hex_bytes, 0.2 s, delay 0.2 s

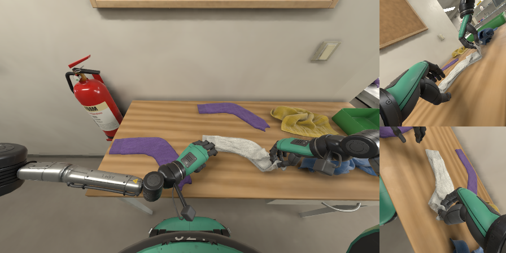R 322 434 200, 9 98 -15, -51 17 84, 0, tips 17 45 121, 20 59 125, 5 55 124, -13 51 122, -28 54 110. L 69 432 217, 46 79 40, -59 61 -53, 44, tips 15 -17 125, 21 -76 125, 4 -76 125, -13 -76 121, -28 -79 109. Base. Head 0 43. Camera 1316, 0 75 66, 100 0 0

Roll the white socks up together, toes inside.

7FB8B27EC92B80480EFFF8008008008008008008008008008008008008008008008008008008008008008AC800800800800800800800800800800800800800800800800800800800800
